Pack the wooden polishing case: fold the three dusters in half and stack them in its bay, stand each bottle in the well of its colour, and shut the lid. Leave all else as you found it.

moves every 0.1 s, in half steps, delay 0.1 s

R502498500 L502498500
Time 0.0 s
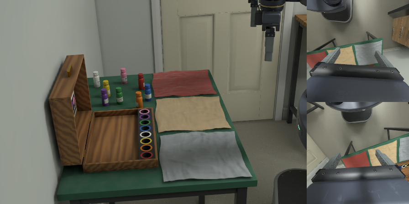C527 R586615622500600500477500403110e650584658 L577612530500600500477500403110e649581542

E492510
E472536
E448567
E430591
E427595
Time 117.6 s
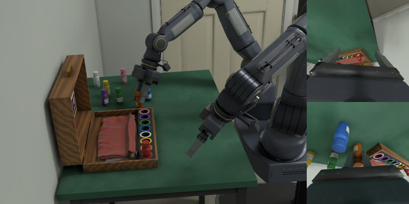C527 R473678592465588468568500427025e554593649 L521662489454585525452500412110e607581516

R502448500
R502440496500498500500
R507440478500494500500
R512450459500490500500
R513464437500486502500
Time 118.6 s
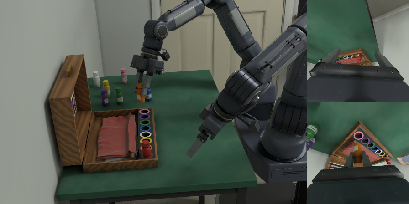C527 R477661569471588462579500439025e553592641 L521662489454585525452500412110e607581516

R512500414500486500500
R510500414498486502500
R510500418498486502500
R510500416500486500500
R510500416500486500500
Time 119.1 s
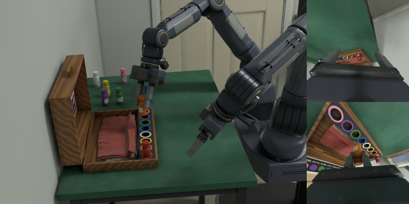C527 R479661546476588458587500450025e545596629 L521662489454585525452500412110e607581516

R510502416500486500500
R510502416498488500500
R510504420498488502500
R508506426500490502500
R507510438500494500500
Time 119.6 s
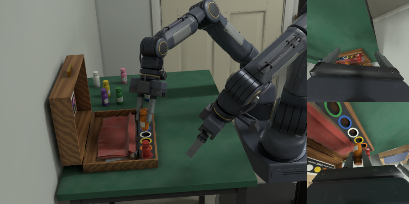C527 R482662523482588456592500461025e539603612 L521662489454585525452500412110e607581516

R504520458
R503526478
R502526492
R502520498
R502512500
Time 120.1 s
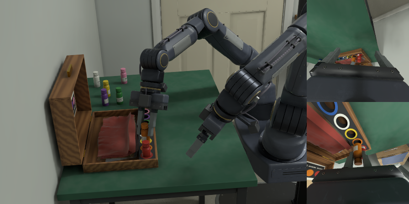C527 R483668512483588455593500464025e537609603 L521662489454585525452500412110e608581516

hold
hold
hold
R500500502
R500502500
R500506500
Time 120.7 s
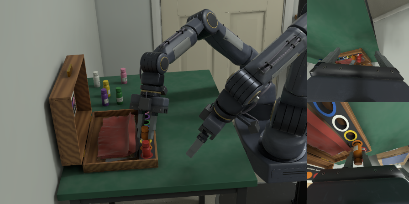C527 R482670512483588455593500464025e536609603 L521662489454585525452500412110e607581516

R502506500
R502508502
R502508502
R502506502
R502504502
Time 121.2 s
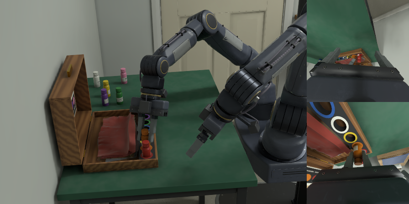C527 R482673512483588455593500464025e536610603 L521662489454585525452500412110e607581516

hold
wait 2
R502500502
R502504502
R502506502
R502508500
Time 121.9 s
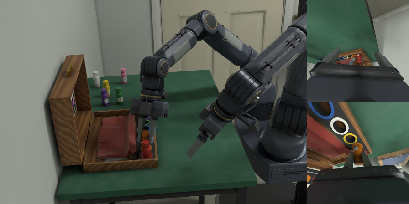C527 R482674512483588455593500464025e535610603 L521662489454585525452500412110e607581516

R502510500
R502510502
R500506502
R502506502
R502502502
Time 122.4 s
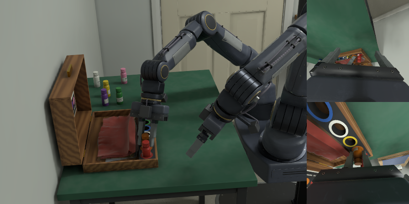C527 R482677512483588455593500464025e535611603 L521662489454585525452500412110e607581516

hold
hold
R502502502500500500512
R502500502
hold
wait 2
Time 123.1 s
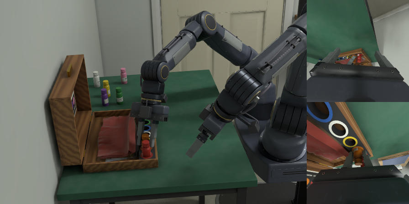C527 R482677512483588455593500464036e535611603 L521662489454585525452500412110e607581516

hold
hold
hold
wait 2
R504484502
R506470504500500500503
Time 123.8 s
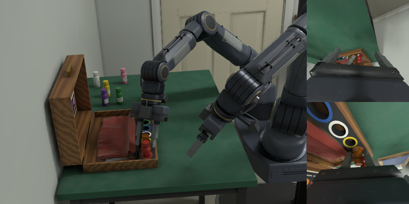C527 R482677512483588455593500464037e535611603 L521662489454585525452500412110e607581516

R506458510
R505452518500500500504
R500456538500502500500
R495466558500506500500
R490476578500510500500
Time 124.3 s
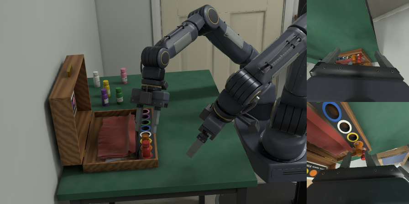C527 R483666518482588455593500463041e537606607 L521662489454585525452500412110e607581516

R488484586500512500500e511474565
R486488589500514500500
R484488589500514500503
R484490589500514500500
R484492589500516500500
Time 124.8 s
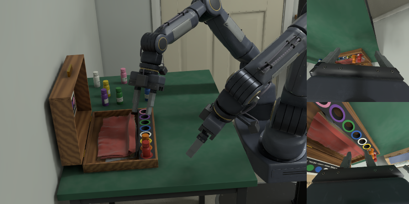C527 R479662541477588458587500451041e542599624 L521662489454585525452500412110e607581516

R482494589502516500500
R482496589502516500500
R480498589500518500500
R476498589500518500500
R472498587500518500500
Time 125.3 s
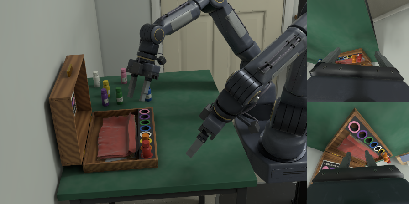C527 R473661565470588462578500438044e548594637 L521662489454585525452500412110e607581516

R466498586500520500500
R460498586500522500500
R456498580500522500500
R454500578500522500500
R452500578500522500500
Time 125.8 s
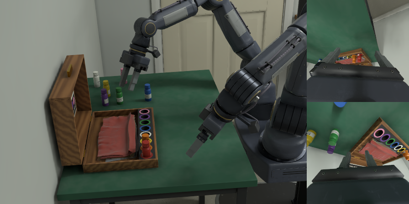C527 R462661588464588468565500424044e550594644 L521662489454585525452500412110e607581516

R450498578502524500500
R452498574502524500500
R452500576500522500500
R452502576500520500500
R452508574500522502500
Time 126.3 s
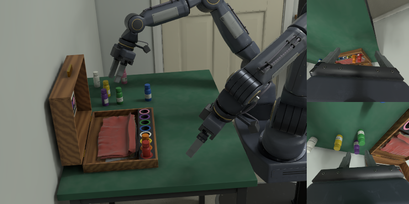C527 R448661609458588477547500412044e547597647 L521662489454585525452500412110e607581516

R455514566500520502500
R468524551500514500500
R478532531500508500500
R489536516
R496536506500502502500
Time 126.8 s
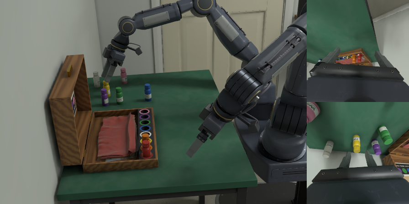C527 R438668623455588483535499406044e541602648 L521662489454585525452500412110e608581516

R502536502
R502536502
R502530500
R502522500
R502512500
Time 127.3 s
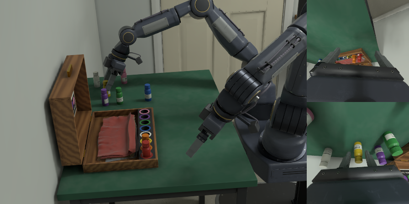C527 R438678623455588483534500406044e539604649 L521662489454585525452500412110e608581516

hold
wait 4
R502498498
hold
hold
hold
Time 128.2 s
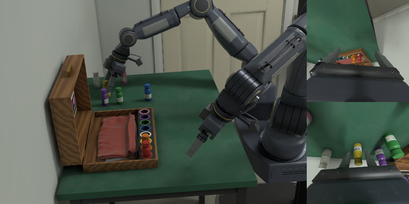C527 R438679623455588483534500406044e538604649 L521662489454585525452500412110e607581516

R502498500500500500496
hold
hold
R500498500500500500496
hold
R502498500500500500496
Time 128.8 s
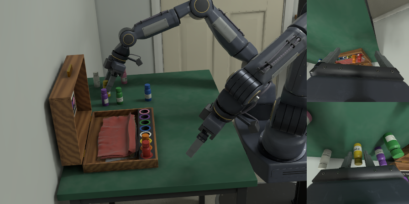C527 R438679623455588483534500406036e538604649 L521662489454585525452500412110e607581516

hold
R502498500500500500496
hold
R502498500500500500496
R502498502
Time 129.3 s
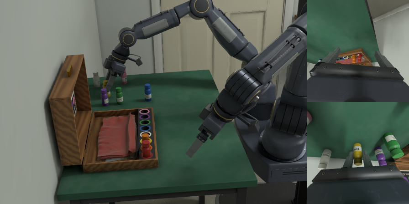C527 R438679623455588483534500406025e538604649 L521662489454585525452500412110e608581516

R502498502500500500496
hold
hold
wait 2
R500482500
R502462500
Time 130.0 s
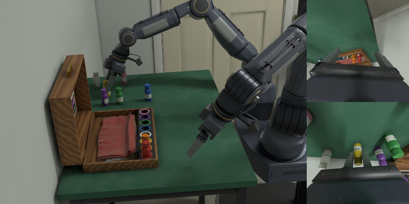C527 R438678623456588483534500406025e538604649 L521662489454585525452500412110e608581516

R502444500
R504434498
R516428495500494500500
R533426488500488500500
R551448472500482500500
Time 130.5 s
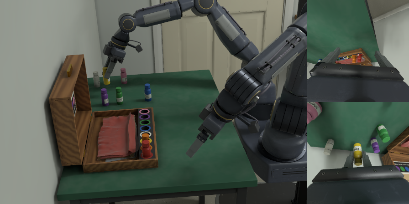C527 R440662622456588482537500407025e542601648 L521662489454585525452500412110e608581516

R566472455500476500500
R569488443500474500500
R567494435500474500500
R563498429500474500500
R558498427500476500500
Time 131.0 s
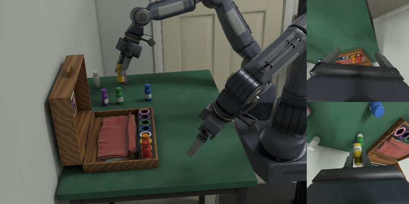C527 R457656608461588473557500418025e553594650 L521662489454585525452500412110e607581516

R552498422500478500500
R546498420500478500500
R538498418500478500500
R530500415498478498500
R526500413498480500500
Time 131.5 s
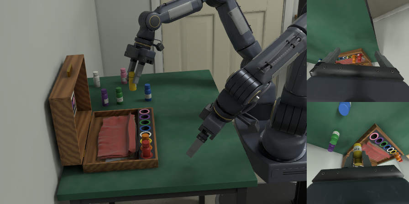C527 R470656586467588465573500432025e555592647 L521662489454585525452500412110e607581516

R524502411500482500500
R524502411500482500500
R522504413500482500500
R520504413498482500500
R518504413498484500500
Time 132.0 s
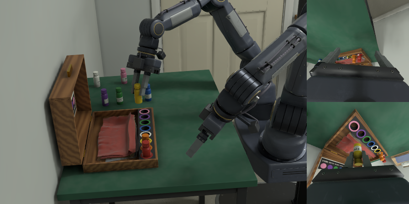C527 R476657561475588460584500446025e549594638 L521662489454585525452500412110e607581516

R518506411500484502500
R518508409500484502500
R518510411498484500500
R516512415498486500500
R514516421500490500500
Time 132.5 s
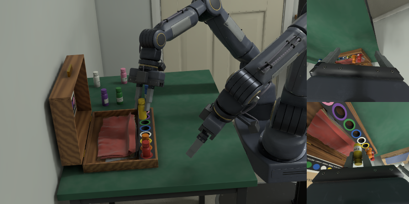C527 R480660537481588456591499459025e542598624 L521662489454585525452500412110e607581516

R511522428500492502500
R506528450
R503530472498498500500e485520481
R503526488e486516493
R502520498e492508498
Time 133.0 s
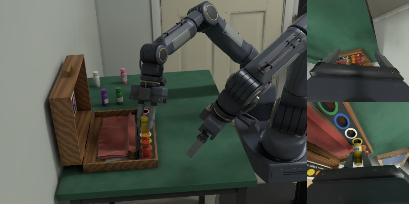C527 R482667522483588455593500464025e537605612 L521662489454585525452500412110e608582516

R504512500e496502498
Re498502498
hold
hold
hold
hold
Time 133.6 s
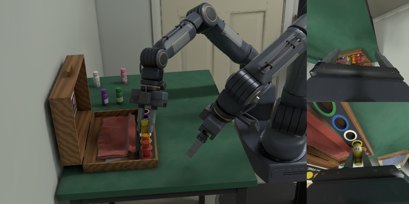C527 R482670522483588455593500464025e536606612 L521662489454585525452500412110e608582516

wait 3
R502500504
R500502506
R500504504
R502506502
R502506502
R502506502
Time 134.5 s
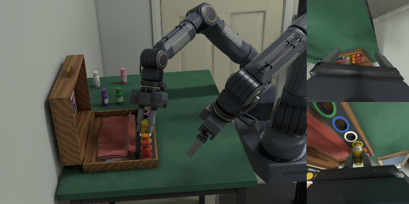C527 R482671522483588455593500464025e536606612 L521662489454585525452500412110e608582516

R502506502
R502504502
hold
hold
hold
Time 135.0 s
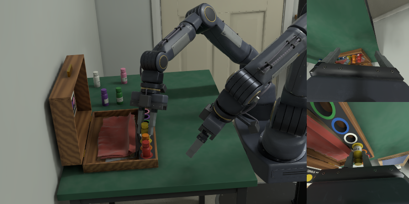C527 R482673522483588455593500464025e536606612 L521662489454585525452500412110e608582516

R502500502
R502504502
R500508502
R500508502
R502508502
R502508502
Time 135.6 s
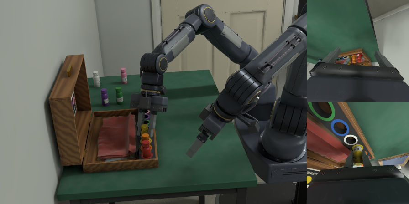C527 R482675522483588455593500464025e535607612 L521662489454585525452500412110e608582516

R502506502
R502504502
R502502502
hold
hold
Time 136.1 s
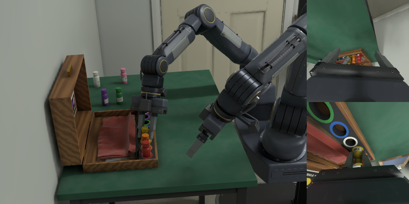C527 R482676522483588455593500464025e535607612 L521662489454585525452500412110e608582516

hold
R502498502500500500512
hold
hold
hold
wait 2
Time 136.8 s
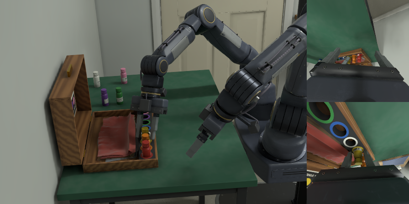C527 R482676522483588455593499464037e535607612 L521662489454585525452500412110e608582516

hold
hold
hold
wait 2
R504484502
R506468504500500500503
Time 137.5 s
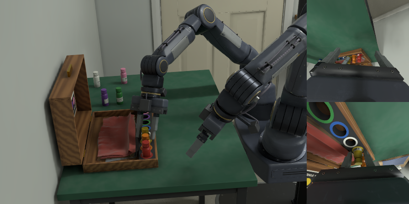C527 R482676522483588455593499464037e535607612 L521662489454585525452500412110e608582516

R506454510
R503450520500500500504
R498458544500504500500
R493468568500508500503
R488478586500510500500
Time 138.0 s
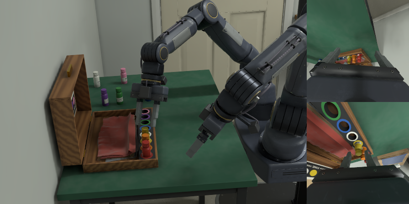C527 R482666527483588455593499463041e538603616 L521662489454585525452500412110e608582516

R486484591500512500500
R483488595500516500500
R486492591500516500500
R483494595502516500500
R481494597502516500500
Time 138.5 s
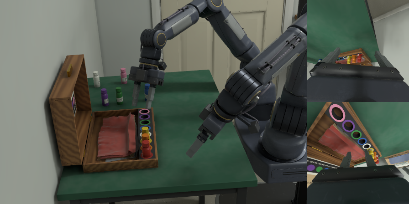C527 R478662551477588457587500452042e545596632 L521662489454585525452500412110e608582516

R479494595500518500500
R477496595500520500500
R476498593500520500500
R472498593500520500500
R466498588500522500500
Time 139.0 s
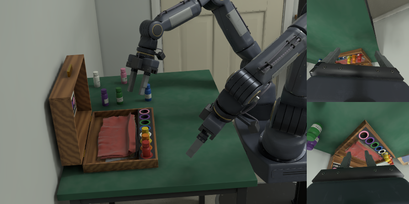C527 R472661577470588463578500437042e552593644 L521662489454585525452500412110e607582516

R462500588500524500500
R456500586500526500500
R454498584502526500500
R450500586502528500500
R448500582500528500500
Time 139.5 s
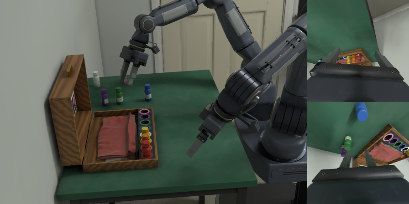C527 R460661601462588471561500421042e553594649 L521662489454585525452500412110e608582516

R446498580500528500500
R446500580500528500500
R444500581500530502500
R444500579500530502500
R444500577502528500500
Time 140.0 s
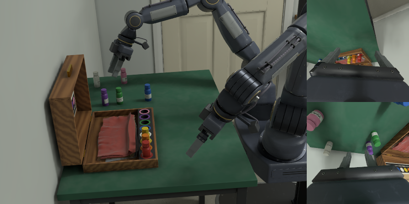C527 R445662623456588481538499408042e547598650 L521662489454585525452500412110e608582516

R444504575502528500500
R442508573500530502500
R445510567500528502500
R455518554500522500500
R468528541500516500500
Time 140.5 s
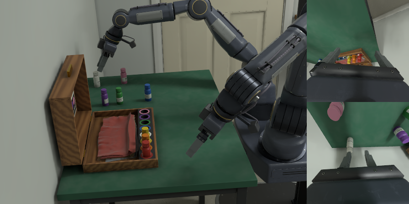C527 R430663643453588494512500401042e536607649 L521662489454585525452500412110e608582516

R485532519
R496536508
R500538502
R500538500
R502532500
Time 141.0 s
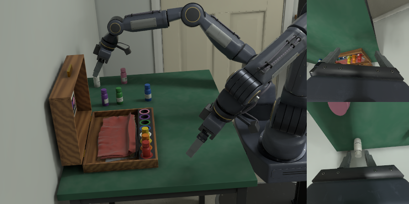C527 R425673649453588497505500400042e531613650 L521662489454585525452500412110e608582516

R502524500
R502510500
hold
R502498500
hold
hold
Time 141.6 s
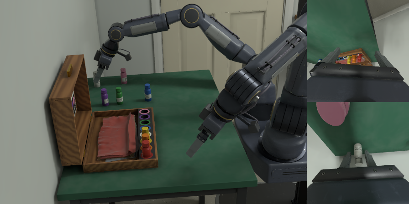C527 R425679649453588497505500400042e530614650 L521662489454585525452500412110e608582516

hold
hold
R502498498
hold
hold
hold
R502498500500500500496
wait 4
R502498500500500502496
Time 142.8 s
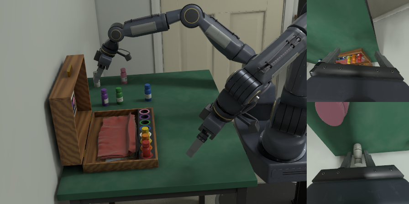C527 R425679649453588497505500400038e530614650 L521662489454585525452500412110e608582516

hold
R502498500500500500496
hold
R502498500500500500496
R502498500
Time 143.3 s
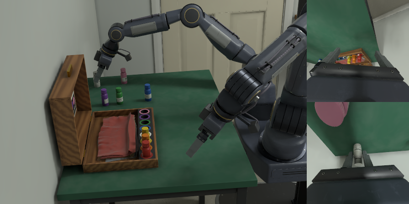C527 R425679649452588497505500400030e530614650 L521662489454585525452500412110e608582516

R502498500500500500496
hold
R502498500500500500496
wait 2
R502482500
R502462500
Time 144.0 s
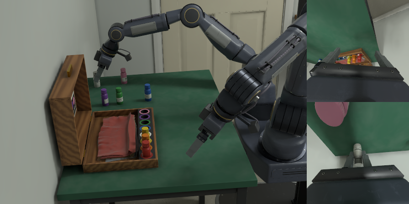C527 R425679649452588497505500400025e530614650 L521662489454585525452500412110e608582516

R500444500
R504436498
R518430491500496500500
R537430484500490500500
R555448471500482500500
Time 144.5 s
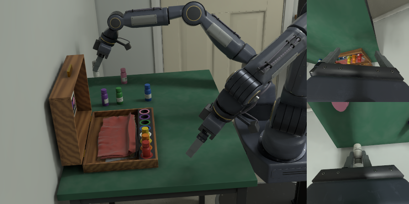C527 R426664648452588497506500400025e533610649 L521662489454585525452500412110e608582516

R568468457500476500500
R571484445500472500500
R569492437500472500500
R565498433500472500500
R565498429500472500500
